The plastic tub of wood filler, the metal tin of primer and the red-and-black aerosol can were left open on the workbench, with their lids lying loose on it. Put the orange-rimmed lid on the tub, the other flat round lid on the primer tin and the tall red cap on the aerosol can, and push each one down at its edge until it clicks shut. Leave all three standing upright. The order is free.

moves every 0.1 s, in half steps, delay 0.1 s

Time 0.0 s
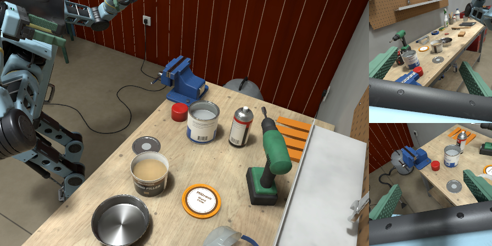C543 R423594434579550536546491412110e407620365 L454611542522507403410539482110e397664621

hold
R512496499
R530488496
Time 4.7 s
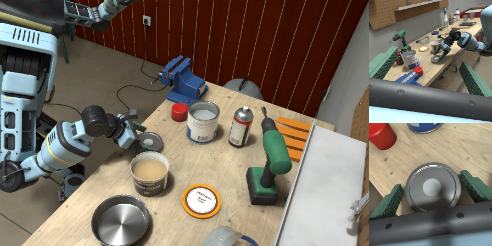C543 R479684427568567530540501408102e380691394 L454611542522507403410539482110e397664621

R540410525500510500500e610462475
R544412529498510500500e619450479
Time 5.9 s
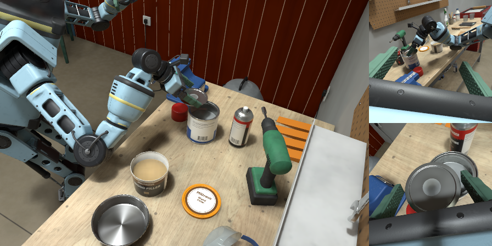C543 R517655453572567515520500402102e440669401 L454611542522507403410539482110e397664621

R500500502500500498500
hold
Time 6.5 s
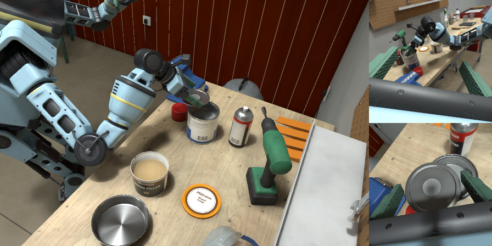C543 R519655451573567514520500402102e440669401 L454611542522507403410539482110e397664621

R531506465
R526510470
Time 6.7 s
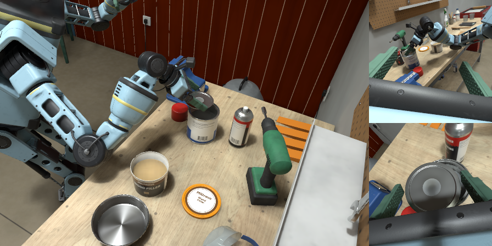C543 R521655449573567514520500402102e440668400 L454611542522507403410539482110e397664621

R518510477
R511506487
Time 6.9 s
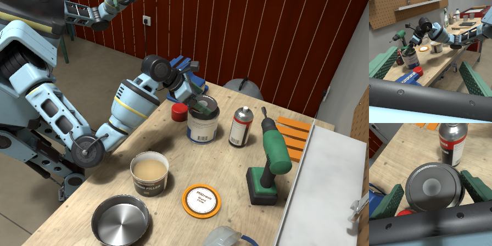C543 R525657445573567514520500402102e439668399 L454611542522507403410539482110e397664621

hold
hold
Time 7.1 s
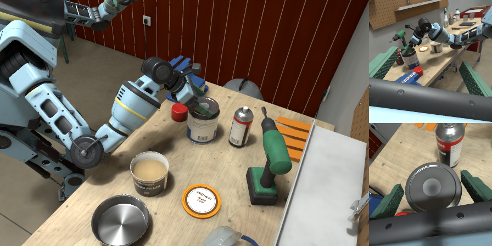C543 R526657443573567514520500402102e439668398 L454611542522507403410539482110e397664621

hold
R500508500
R502516500
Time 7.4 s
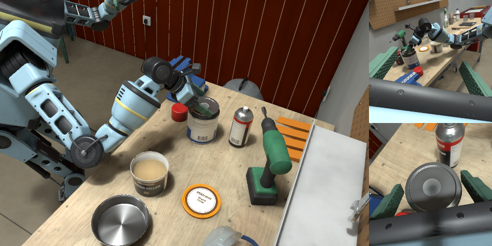C543 R526657444573567514520500402102e439668398 L454611542522507403410539482110e397664621

R502518500
R500514500502500500510
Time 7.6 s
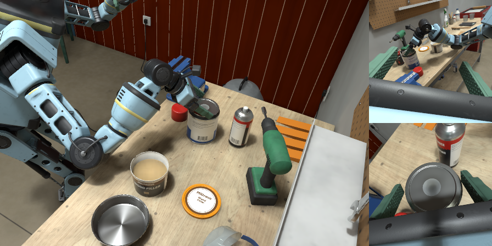C543 R526659444573567514520500402102e438668398 L454611542522507403410539482110e397664621

R500508500
R500502500500500500500
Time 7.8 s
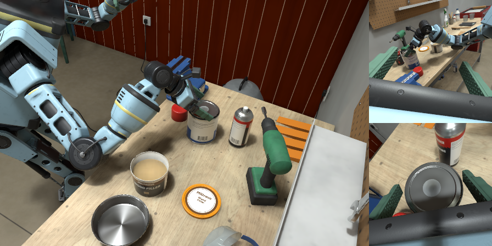C543 R526660444573567515520500402110e437669398 L454611542522507403410539482110e397664621

hold
hold
R498488500
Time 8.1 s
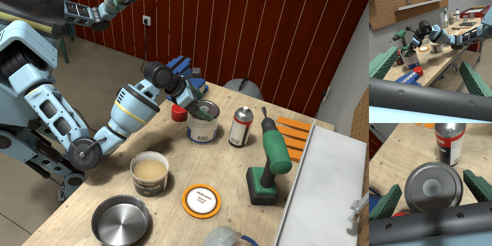C543 R526661444573567515520500402110e437669398 L454611542522507403410539482110e397664621

R498478500500500500472
R500484500
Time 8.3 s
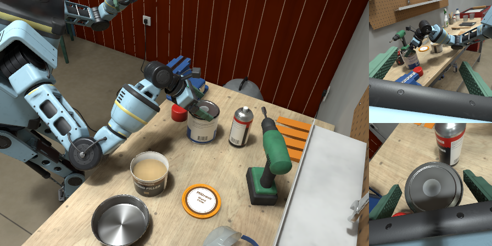C543 R526660444573567515520500402110e437669398 L454611542522507403410539482110e397664621

R500496500
hold
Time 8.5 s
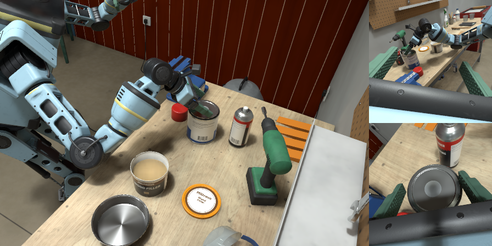C543 R526658444573567515520500402087e438668398 L454611542522507403410539482110e397664621

hold
hold
R502512500
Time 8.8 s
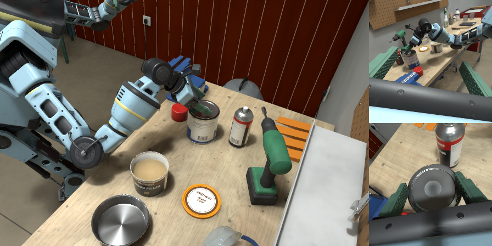C543 R526658444573567515520500402082e438668398 L454611542522507403410539482110e397664621

R504522500
R504526500
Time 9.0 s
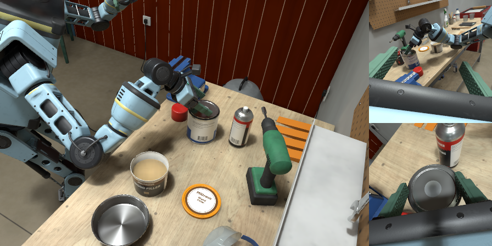C543 R526658444573567515520500402082e438668398 L454611542522507403410539482110e397664621

R504524502
R504524502
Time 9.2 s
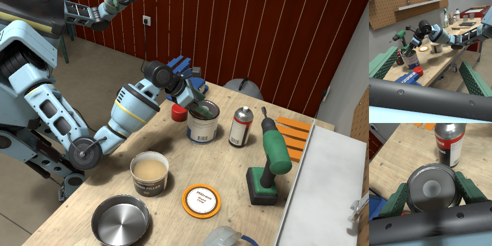C543 R526660443574566515520500402082e437669398 L454611542522507403410539482110e397664621

hold
hold
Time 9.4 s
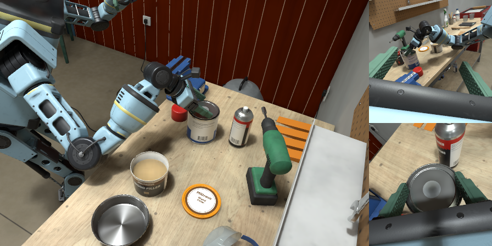C543 R526660444575565514520499402082e437669398 L454611542522507403410539482110e397664621

hold
R496500502
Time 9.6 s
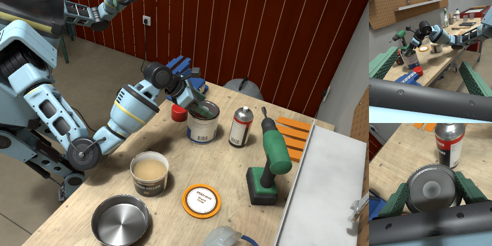C543 R527660443575565514520499402082e437669398 L454611542522507403410539482110e397665621

R490476505502500506503
R481444518502500504503
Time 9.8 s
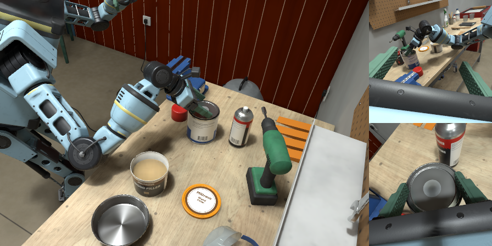C543 R526660444573566514520499402082e437669398 L454611542522507403410539482110e397665621

R467424537502500500503e538474527
R454434558e536472523
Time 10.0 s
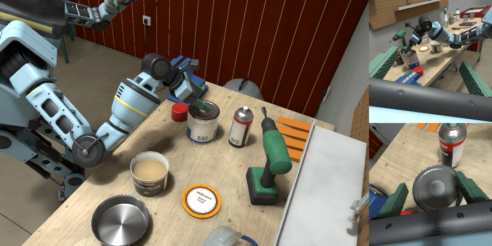C543 R523652446573567514519500402085e440667399 L454611542522507403410539482110e397665621

R445456570e529458506
R442488573500502500500e517456491
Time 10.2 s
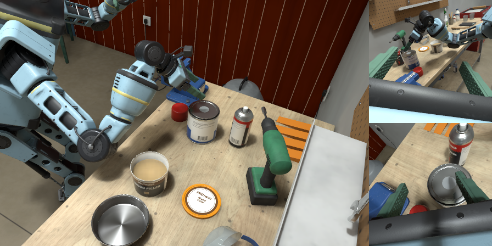C543 R518646453574566515519500402085e444664401 L454611542522507403410539482110e397664621

R443520571500502498500e508478495
R458558553e490514499
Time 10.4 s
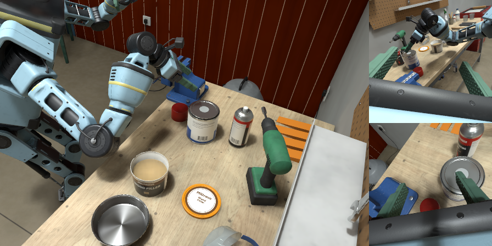C543 R512646461574566514518500402085e446659401 L454611542522507403410539482110e397664621

R474584532
R489598515502502500500
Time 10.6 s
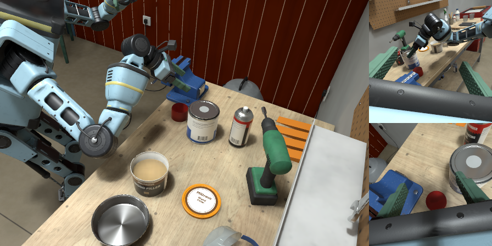C543 R508653466575565514518500402085e445660401 L454611542522507403410539482110e397664621

R498598504502502498500
R500578500500500498500
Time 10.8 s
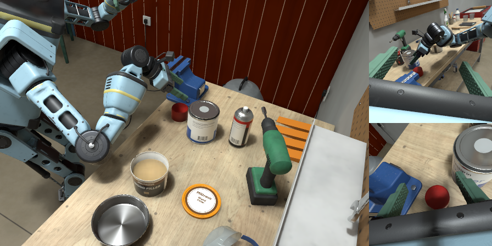C543 R507661467575565514518500402085e441665399 L454611542522507403410539482110e397664621

R500552498
R500526500
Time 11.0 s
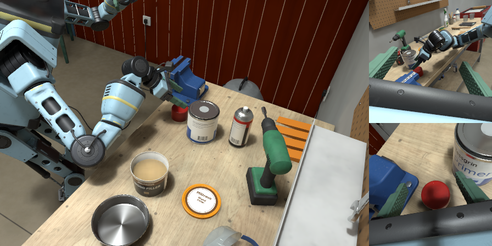C543 R507671467575564514518500402085e437669398 L454611542522507403410539482110e397664621

R500510500
hold
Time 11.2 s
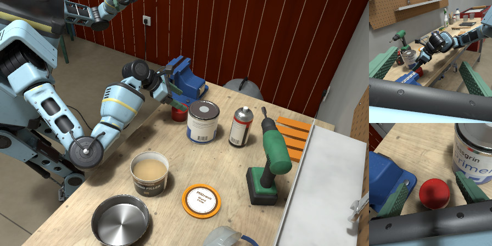C543 R507673467575564514518500402085e435670397 L454611542522507403410539482110e397664621

hold
R502518500
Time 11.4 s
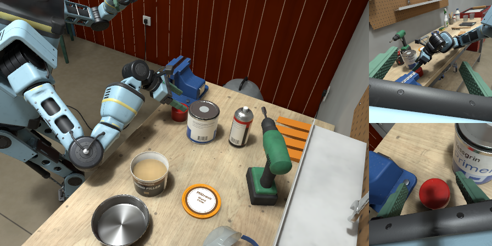C543 R507673467575564514518500402085e435670397 L454611542522507403410539482110e397664621

R504538502
R504548500
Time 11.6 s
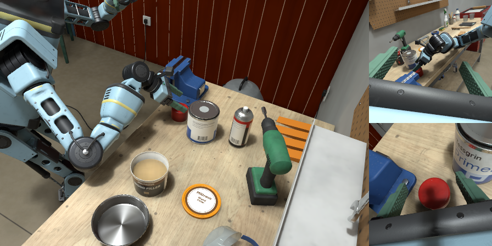C543 R507676467575564514518500402085e435670397 L454611542522507403410539482110e397664621

R502546500
R500540500
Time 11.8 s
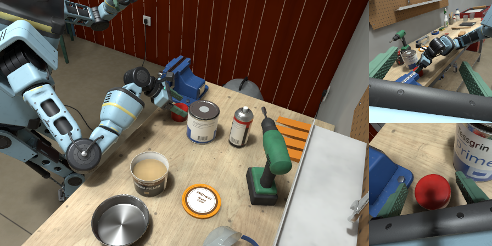C543 R507681467575564514518500402085e433672397 L454611542522507403410539482110e397664621

R500534500
R500522500
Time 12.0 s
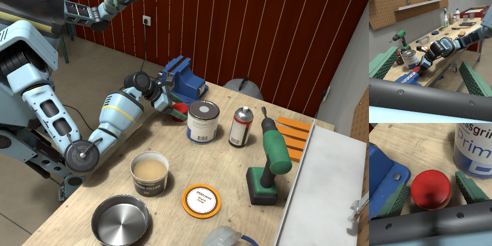C543 R507685468575564514518500402085e431673396 L454611542522507403410539482110e397664621

hold
hold
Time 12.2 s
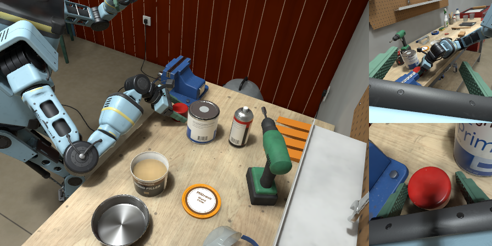C543 R507687467575564514518500402085e430674396 L454611542522507403410539482110e397664621

R500500500500500500496
hold
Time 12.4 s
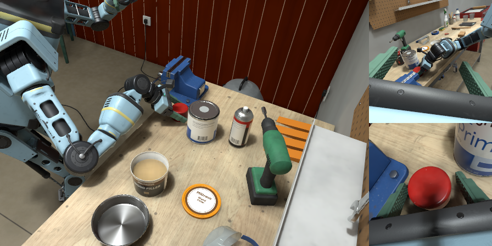C543 R507687468575564514518500402085e430674396 L454611542522507403410539482110e397664621

R500500500500500500496
hold
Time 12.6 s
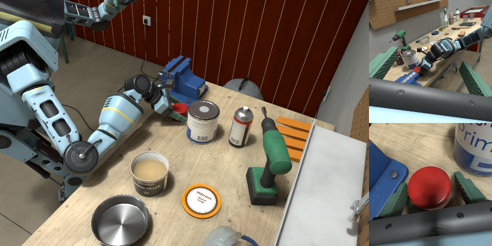C543 R507687467575564514518500402077e430674396 L454611542522507403410539482110e397664621

R500500500500500500496
hold
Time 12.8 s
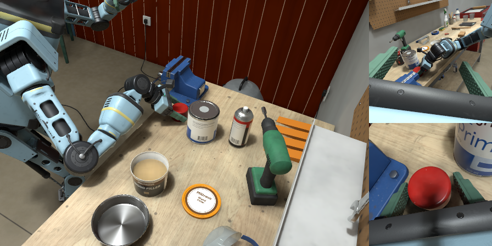C543 R507687467575564514518500402077e430674396 L454611542522507403410539482110e397664621

R500500500500500500496
hold
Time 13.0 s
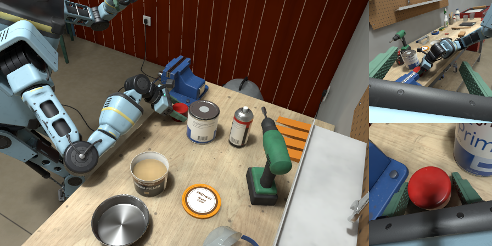C543 R507687468575564514518500402069e430674396 L454611542522507403410539482110e397664621

R500500500500500500496
hold
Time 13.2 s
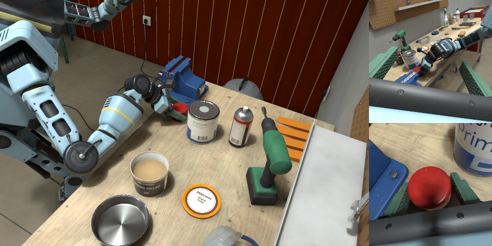C543 R507687468575564514518500402066e430674396 L454611542522507403410539482110e397664621

R500500500500500500496
hold
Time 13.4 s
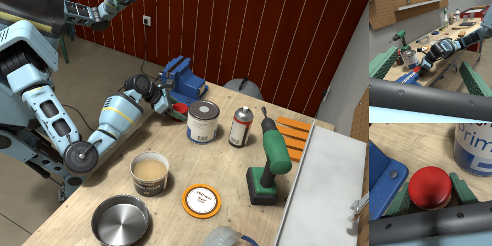C543 R507687468575564514518500402066e430674396 L454611542522507403410539482110e397664621

hold
R500500500500500500496
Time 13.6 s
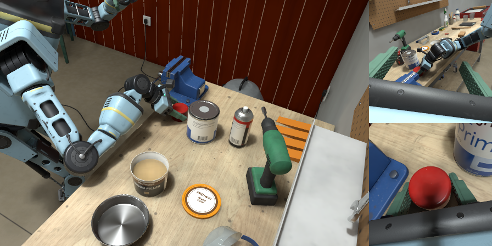C543 R507687468575564514518500402063e430674396 L454611542522507403410539482110e397664621

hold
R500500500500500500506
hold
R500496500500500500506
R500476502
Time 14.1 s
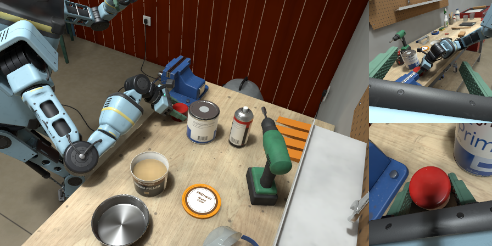C543 R507687468575564514518500402062e430674396 L454611542522507403410539482110e397664621

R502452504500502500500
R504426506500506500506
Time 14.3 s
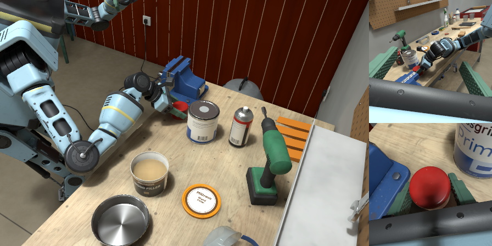C543 R507684468576564514518500402062e431674396 L454611542522507403410539482110e397664621

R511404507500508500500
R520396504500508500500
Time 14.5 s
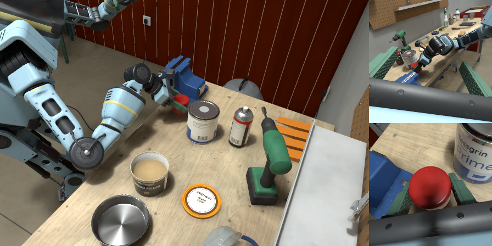C543 R508675468576564512515500401063e435672399 L454611542522507403410539482110e397664621

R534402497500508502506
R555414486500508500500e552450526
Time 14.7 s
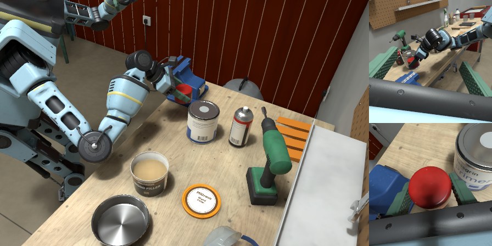C543 R511663469576564509512500401064e441669403 L454611542522507403410539482110e397664621

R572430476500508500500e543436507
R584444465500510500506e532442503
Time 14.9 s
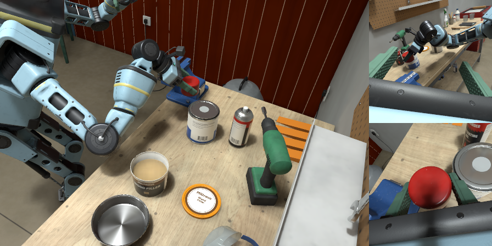C543 R516657467576564507509500400065e447664406 L454611542522507403410539482110e397664621

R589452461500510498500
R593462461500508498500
